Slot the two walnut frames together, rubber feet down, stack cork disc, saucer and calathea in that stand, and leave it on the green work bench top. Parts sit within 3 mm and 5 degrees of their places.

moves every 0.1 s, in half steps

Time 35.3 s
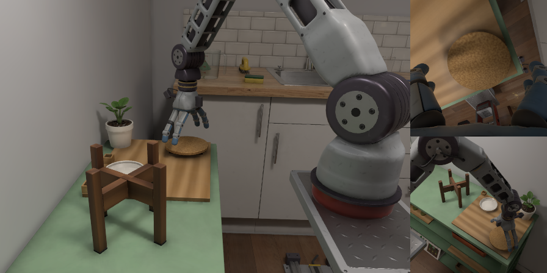C521 R486601499500600500550500586126t519408635i518594634m482595634r482406634e529466453

R498550502t500503502i500500499m500500499r500499499
R500540502t500504503i500496502m500497501r500503501
R500526500i500497502m500497502r500503502
R500514500t500502502m500496503
Rt500502501i500496502m500494503r500504502
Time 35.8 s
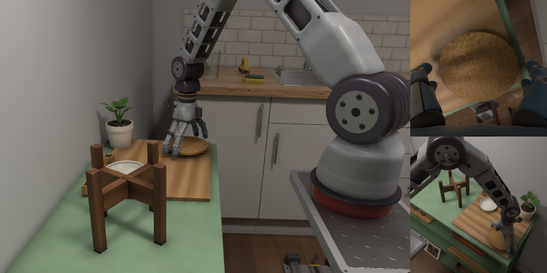C521 R486609500500600500550500586126t519412638i518588637m482589637r482410637e526471457

Rt500510505i500486507m500485507r500514507
Rt500502501i500499501m500498502r500503502
Rt500503503i500498503m500498503r500504504
Rt500503503i500499502m500498503r500503503
Rt500508505i500493505m500492505r500508505
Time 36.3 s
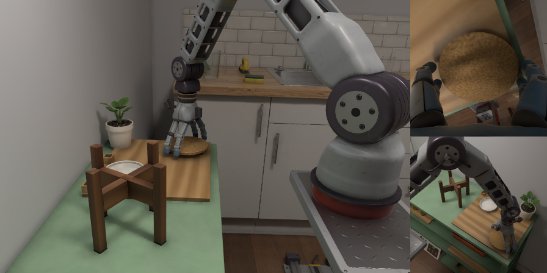C521 R486609500500600500550500586126t519418642i518583641m482582642r482418642e525471457

Rt500511505i500489506m500489505r500511505
Rt500510504i500489505m500488504r500511504
Rt500507502i500489503m500497501r500498500
Rt500499499i500494502m500494502r500506502
Rt500506502i500484505m500483506r500518506
Rt500515505i500474507m500472508r500531508
Rm500474507
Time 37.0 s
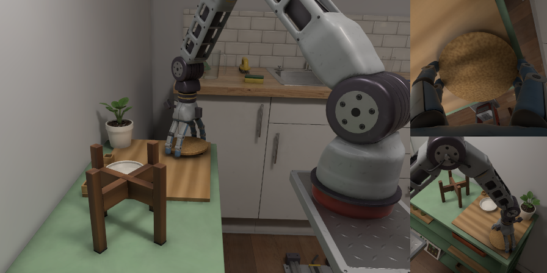C521 R486608500500600500550500586126t519425645i518574646m482574646r482423645e525471457

Ri500476506r500529507
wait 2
R500492500t499515504
R500482498
R497464488
R495450474500496498500
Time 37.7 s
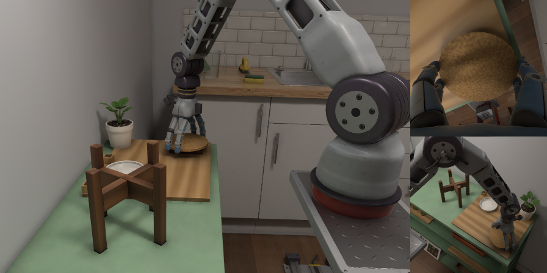C521 R486604498500600500550500587126t519425645i518574646m482574646r482424645e527469455

R489436453500492498500
R482432433500488500500
R479432415500484500500
R476436405500482500500
R476438399498482500500
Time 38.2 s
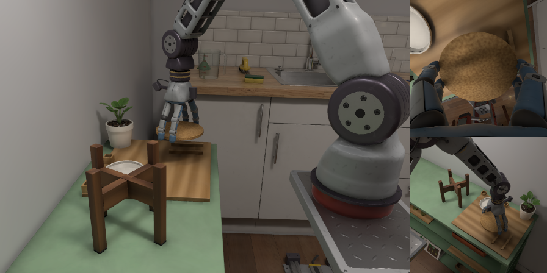C521 R481587479500600501539499592126t519425645i518574646m482574646r482424645e531457439

R476438399498480500500
R474440399500478502500
R474440397500478504500
R476442397500478504500
R476442399500478504500
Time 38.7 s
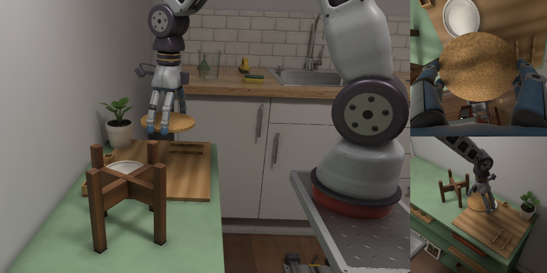C521 R475572453498600501521499598126t519425645i518574646m482574646r482424645e538447421

R476442397500476504500
R474442397500476506500
R474444395500476506500
R476448395500476506500
R476452393500474506500
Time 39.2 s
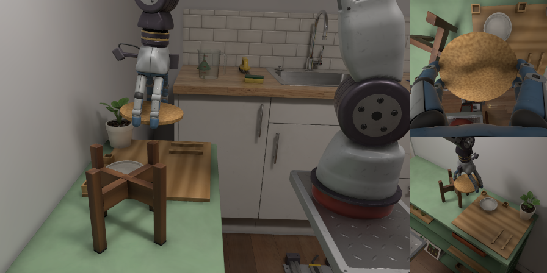C521 R468558427492600502500498600126t519425645i518574646m482574646r482424645e548442408

R474458393500474506500t499516504i500477506m500476506
R472472393498474502500
R474490397498474498500
R477518409498478492500
R480542427497482490500
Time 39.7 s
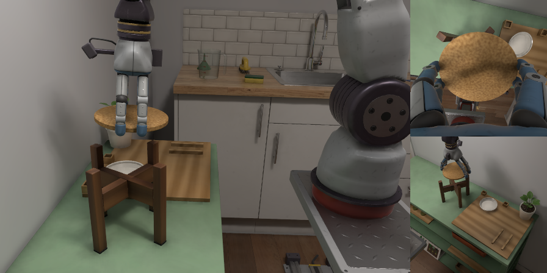C521 R463555404493600501480498598126t519425645i518574646m482574646r482424645e548441400

R485560453497490488500
R490560473497494490500
R495548488
R498530496
R502512502500500500500
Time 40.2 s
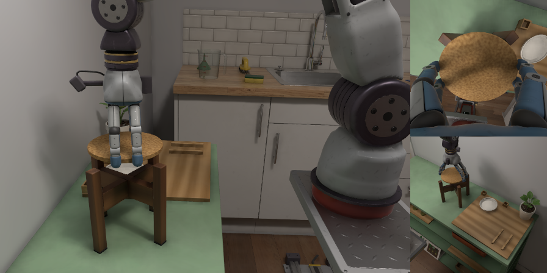C521 R461567397499600499475501597126t519425645i518574646m482574646r482424645e536446398

R500504502
hold
hold
R500502500
R498506500
R498512500502500498500
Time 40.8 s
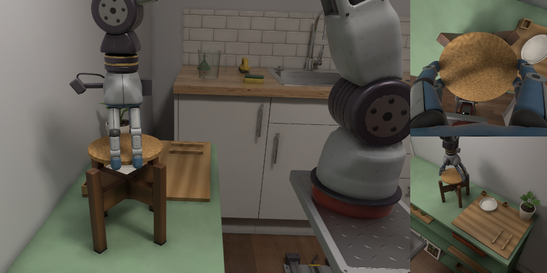C521 R461568397500600499475500597126t519425645i518574646m482574646r482424645e535446398

R498512500
R498512500
R500512500i501477506m501477506r501529507
R500514500
R500512500
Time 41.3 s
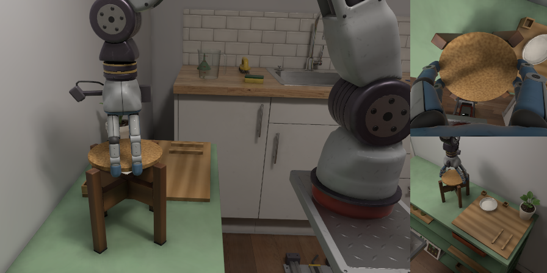C521 R461572397500600500475500597126t519425645i518574646m482574646r482424645e533447398

R500512500
R500512500
R500512500
R500512500
R500512500
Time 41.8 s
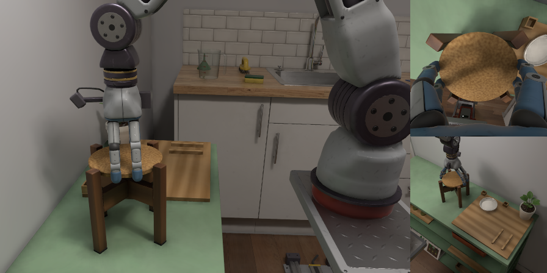C521 R461575397500600500475500597126t519425645i518574646m482574646r482424645e531448398

R500512500
R500512500
R500512500
R500512500
R500512500
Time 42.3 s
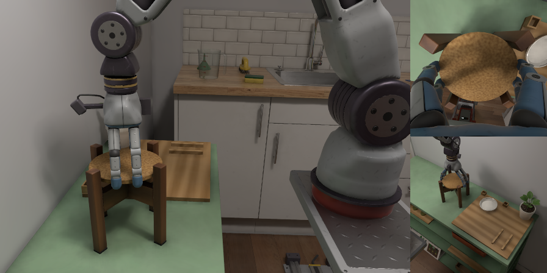C521 R461578397500600500475500597126t519425645i518574646m482574646r482424645e529449398

R500512500t499517505i501478506m501477506r501529507
R500512500
R500512500
R500512500
R500512500
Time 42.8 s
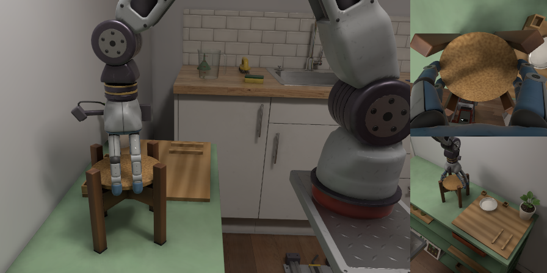C521 R461581397500600500475500597126t519426646i518575645m482575646r482425645e527450398

R500512500
R500510500
R500508500
R500506500
R500506500
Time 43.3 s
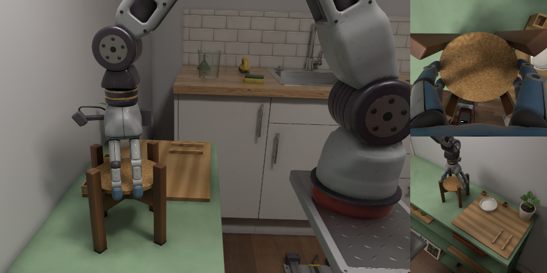C521 R461583397500600500475500597126t519426646i518575645m482575645r482425645e525451398

hold
R500500500
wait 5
Rt499515504i501479506m501478506r501525507
Rt499506502i500491503m500491503r500511504
Rt500499500i500500501m500500501r500500501
Ri500501500m500501500r500499500
hold
Rt500500501i500499500m500499500r500501500
Rt500499499i500501499m500501499r500499499
Rt500495497i500505497m500505497r500496497
Rt500492494i500508495m500508495r500493495
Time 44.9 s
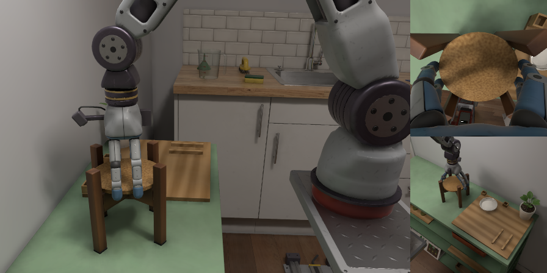C521 R461583397500600500475500597126t519421643i518580643m482580643r482420643e525451398

Rt500490494i500509494m500509494r500491494
Rt500494496i500505496m500505496r500494496
Rt500498499r500497499
hold
hold
Rr500501500
hold
Ri500500501m500500501
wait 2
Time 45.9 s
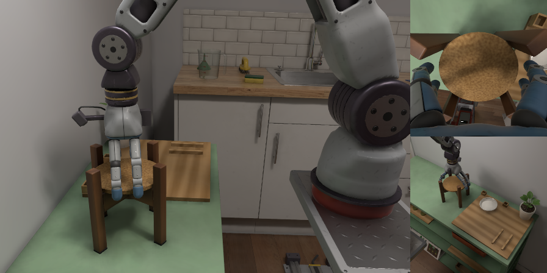C521 R461583397500600500475500597126t519414639i518586639m482587639r482414639e525451398

hold
R500492500
R500480502
R497464510500500502500
R493452522500504504500t500501501i500497502m500496502r500501501
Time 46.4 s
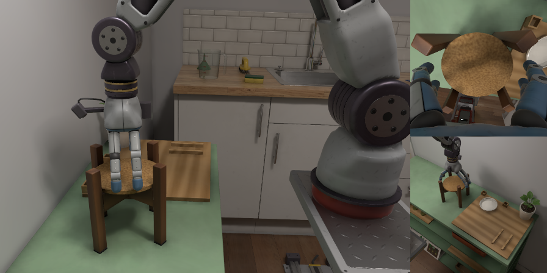C521 R460578398500600500475500597126t519414639i518586640m482586640r482414639e528450398

R489448547500508506500t500505503i500493504m500493504r500504503
R482452573500514508500t500508505i500490506m500490506r500508505
R476460598501518510500t500511506i500488505m500488505r500510506
R470468612503520512500t500510505i500495503m500493503r500512505
R469480618503520510500t500508503i500496502m500496502r500506503
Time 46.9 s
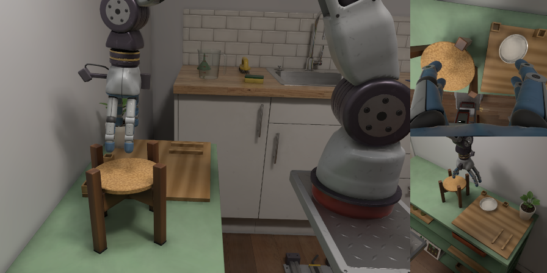C521 R454568420492600501489498599126t519426646i518575646m482574646r482426646e533447406

R469490618502518508500i500497501m500497501
R471512614502518506500t500498500r500502501
R472534606502516502500t500498500
R475564588500510496500i500497501m500498501r500504501
R482586569499506490500t500504501i500491502m500492502r500509502
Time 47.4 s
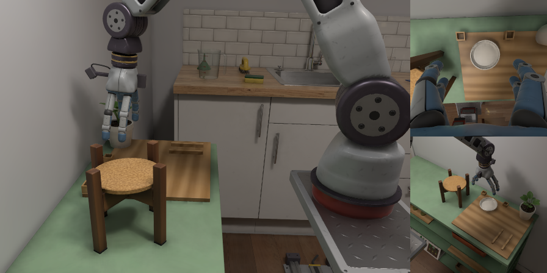C521 R448573444490599502501498600126t519427647i518571647m482571647r482428647e525453418

R487600545497502488500t500501500i500499500m500501500r500501500
R492596527497500488500t500503501i500497501m500497501r500503501
R495576512497498490500t500500499i500505499m500504499r500496499
R498552504498498494500
R498526500
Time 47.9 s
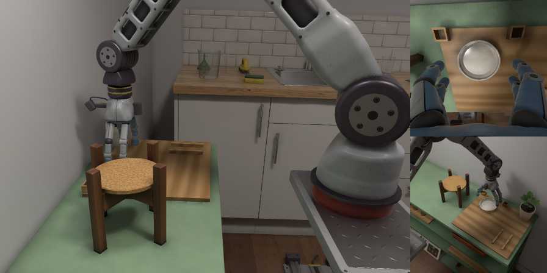C521 R446595451500600500501500600125t519430647i518570647m482570647r482430647e510466426

hold
R500500500
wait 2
R502510500500500498500
R502520500
R500538500502500498500
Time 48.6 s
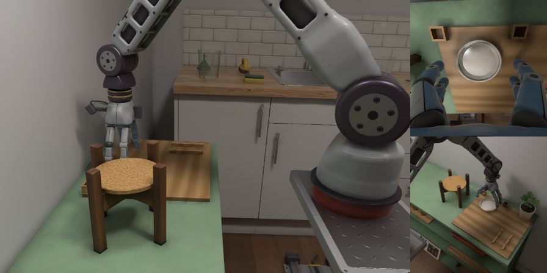C521 R446597451500600500501500600126t519429646i518571647m482570647r482430647e509468426

R500548502
R500552500
R502546502
R500532500
R500520500
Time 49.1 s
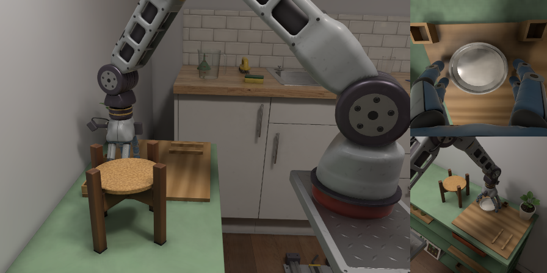C521 R446608451501600500501500600126t519429646i518571647m482570647r482429647e503473428

hold
hold
hold
Rt500505501i500498500m500498500r500503500
Rt500509501i500494500m500494500r500506500
Rt500512500i500491500m500491500r500509500
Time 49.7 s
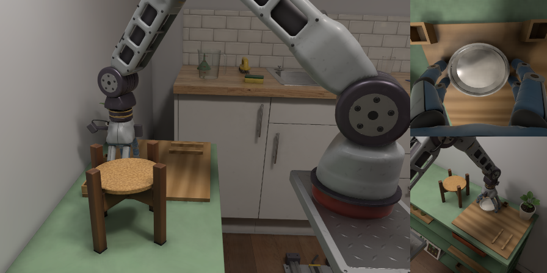C521 R446609451501600500501500600115t519435647i518567647m482567647r482434647e503474428

Rt500510499i500490499m500490499r500510499
Rt500506499i500490499m500490499r500511499
Ri500490500m500490500r500511500
Rt500493500i500499500m500499500r500501500
Rt500501502i500490502m500490502r500511502
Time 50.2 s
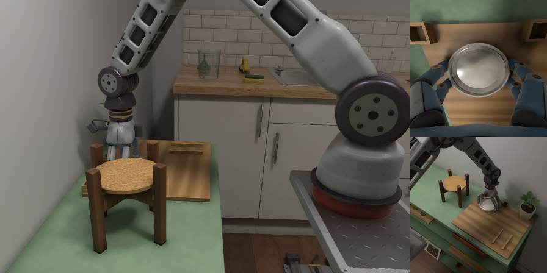C521 R446609451501600500501500600104t519439646i518559646m482558646r482442646e503474428

Rt500510502i500479501m500479501r500522501
Rt500518502i500470500m500470500r500531500
hold
Rr500531499
Rm500474499
hold
Ri500474500
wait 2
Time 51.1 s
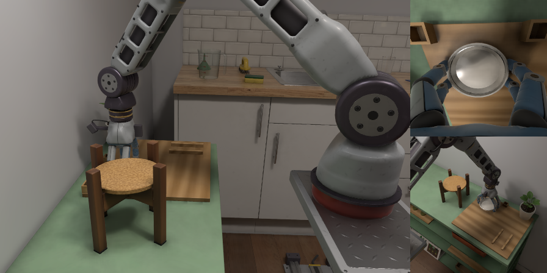C521 R446609451501600500501500600098t519441647i518555647m482554647r482442646e503474428

R500492500
R500480500
R500458498500500502500
R502436496500500504500
R505414488502500506500
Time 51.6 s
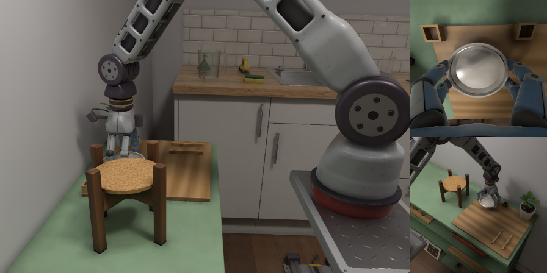C521 R446600450499600501501499600098t519441647i518555647m482554647r482442646e507469427

R509402477502500508500
R514398459502498508500
R515402445502494508500
R518408431502492506500
R524416423500490506500
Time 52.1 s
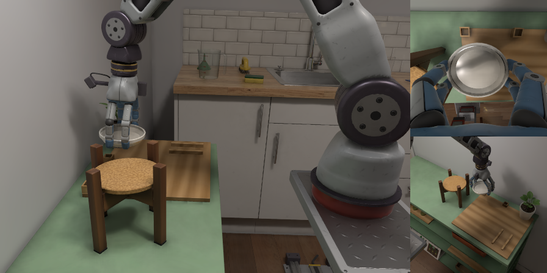C521 R450575438492600503497497600098t519441647i518555647m482554647r482442646e523454416

R527424412500488504500
R527432406500486504500
R526440402500484504500
R528448400498484502500
R528468400498482498500
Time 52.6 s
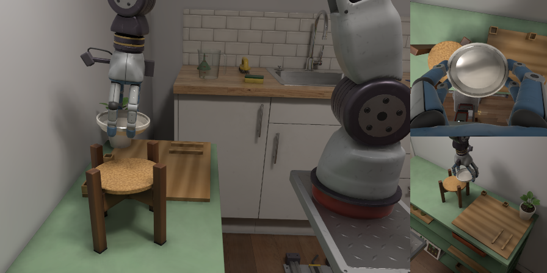C521 R456561416488599502486496599098t519441647i518555647m482554647r482442646e540444404

R527490404498482494500
R521524419497486490500
R514550437497490486500
R506570464497494484500
R503566482499498488500
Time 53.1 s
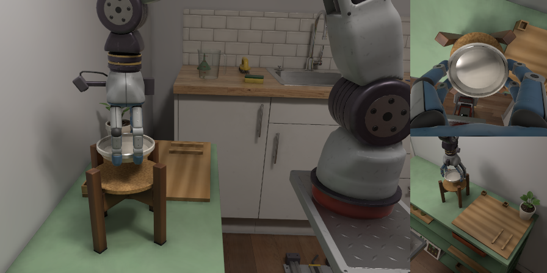C521 R461569398498600500474499597098t519441647i518555647m482554647r482442646e537445399

R500550494500500494500
R502530498
R500512500
hold
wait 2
R500502500
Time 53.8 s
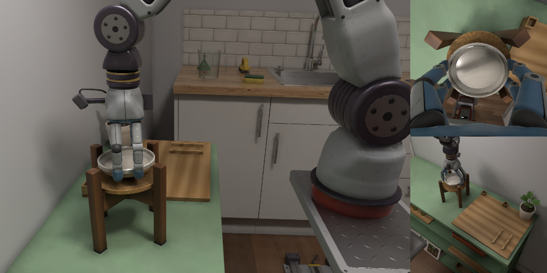C521 R461575397499600500474500597098t519441647i518555647m482554647r482442646e531448398

R498506500
R496510500500498498500
R496510500
R498510500
R500508500
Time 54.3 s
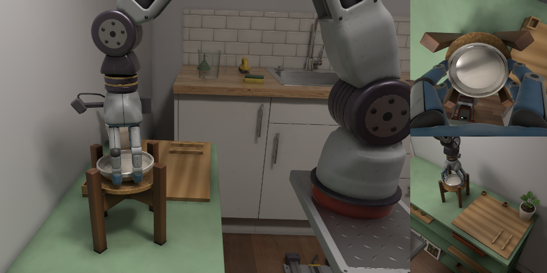C521 R461577397500600500474500596098t519441647i518555647m482554647r482442646e529449398

R500508500
R500506500
R500506500
R500504500
R500500500
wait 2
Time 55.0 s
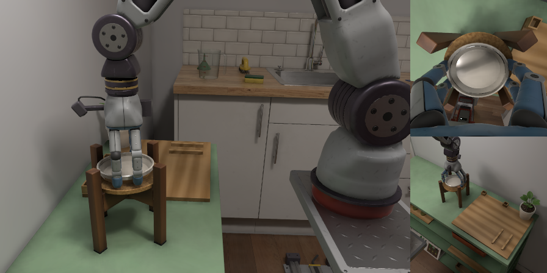C521 R461579397500600500474500596097t519441647i518555647m482554647r482442646e528449398

R500500500
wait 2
Rt499513501i501477500m501477500r501528500
Rt500506501i500489501m500490501r500513501
Rt500499500i500500501m500500501r500500501
Ri500501500m500501500r500499500
Rt500499500
Ri500500499r500499500
Rt500498500i500501500m500501500r500499500
Rt500495500i500506500m500506500r500495500
Rt500492499i500511500m500512499r500492500
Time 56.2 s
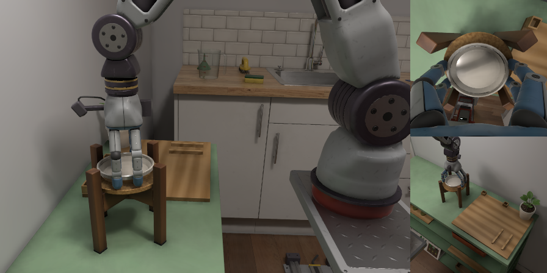C521 R461578397500600500474500596109t519436647i518561647m482560647r482437646e528449398

Ri500510500m500512499r500492500
Rm500507500
hold
hold
hold
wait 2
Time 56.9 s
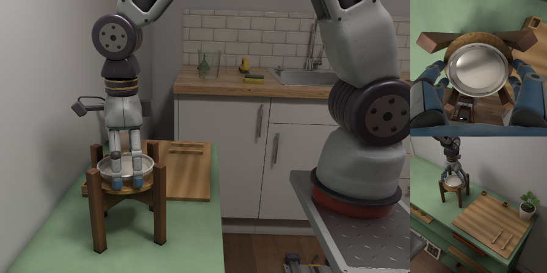C521 R461578397500600500474500596123t519431646i518569647m482569647r482430646e528449398

R500492500
R500480500
R500462502500500504500
R502448506503500510500
R503438514505500520500
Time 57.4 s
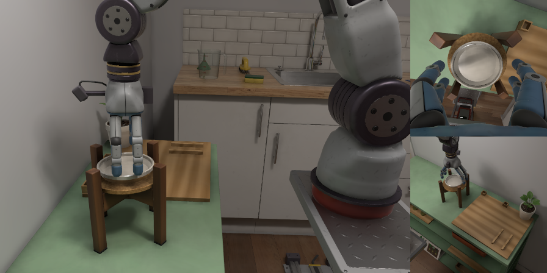C521 R461570398495600501474498596123t519431646i518569647m482569647r482430646e534447398

R501436526508502530500
R501444546508504538500
R500458568508508542500i500501500m500501500
R497482590508512542500
R494502607508516542500
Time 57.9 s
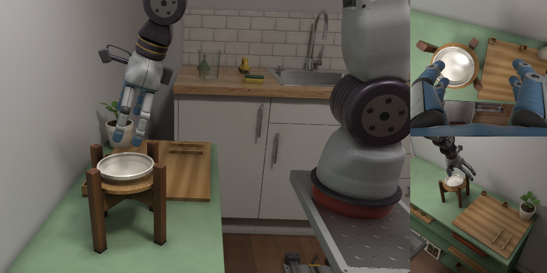C521 R459560414464593509483484597124t519431646i518570647m482570647r482430646e553440401

R493522615506516538500t499499500
R493532617504516534500
R491542617504516532500
R493546619506518532500
R493550621504516530500
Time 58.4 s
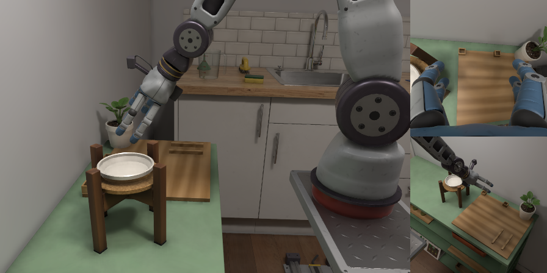C521 R456567439442580518501479598125t518430646i518570647m482570647r482430646e547442409

R495550622504516530500
R493554617502514532500
R493556617500514534500
R493558615496514534500
R493558615494512536500
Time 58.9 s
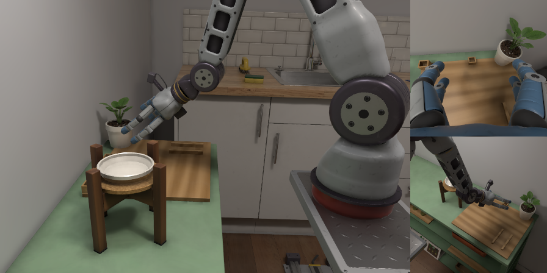C521 R454581471424560526520484597125t518430646i518570647m482570647r482430646e531454432

R491558615492508541500
R492560613492506543500
R494558603494504542500
R495554588496502540500
R496544566498500532500
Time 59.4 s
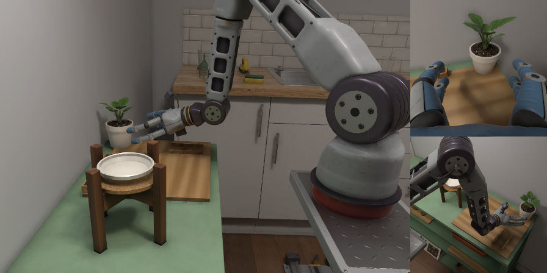C521 R451594497409532526527498596125t518430646i518570647m482570647r482430646e522479463

R499530544497500522500
R499514520
hold
R500500500
hold
hold
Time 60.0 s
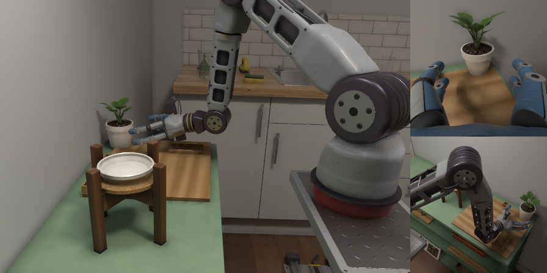C521 R451597501407526525526500596125t518430646i518570647m482570647r482430646e522487470

R490500503t500504500i500497500m500497500r500504500
R478500503502500500500t500506500i500495500m500496500r500506500
R460502508m500496500
R447504511t500504500i500496499m500496499r500504500
R435506516i500496499m500496499
